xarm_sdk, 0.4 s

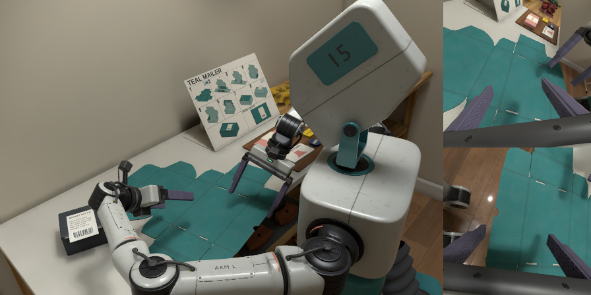R 351 -62 852, 29 36 -89, 96 -5 29, 126. L 530 78 892, -14 -81 -58, -87 -18 46, 100. Base. Camera -58 747 1606, 45 -72 -52, -86 -50 -5
right.set_servo_cartesian([351.3, -61.7, 852.3, 161.8, -21.2, 93.8])
right.set_gripper_position(838)
left.set_servo_cartesian([530.2, 77.9, 891.8, 141.4, -42.6, -49.9])
left.set_gripper_position(664)
base.move(0.0, 0.0, 0.0)

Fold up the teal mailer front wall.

right.set_servo_cartesian([351.3, -61.8, 853.0, 161.8, -21.2, 93.7])
left.set_servo_cartesian([539.3, 43.1, 887.1, 161.8, -46.4, -72.5])
